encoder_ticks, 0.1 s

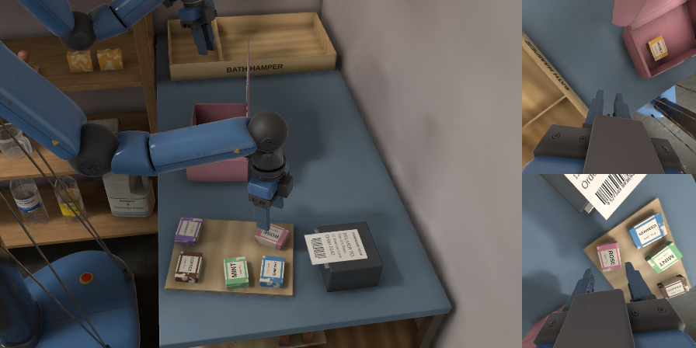R joints 10 28 74 0 -99 31, 605 -310 90, 5 -1 -100, -65 -76 -2, 58. L joints 10 22 97 14 -112 -56, 573 250 174, 15 -21 -97, -79 -61 1, 22. Torso joints 804. Base. Camera 388 -1003 902, 19 69 -69, 97 -25 2
2163,2367,2886,2046,924,2397,58,2162,2302,3152,2212,773,1413,22,804,0,0,2048

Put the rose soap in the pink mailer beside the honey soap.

2170,2395,2807,2043,947,2385,58,2163,2301,3154,2213,772,1413,22,804,0,0,2048
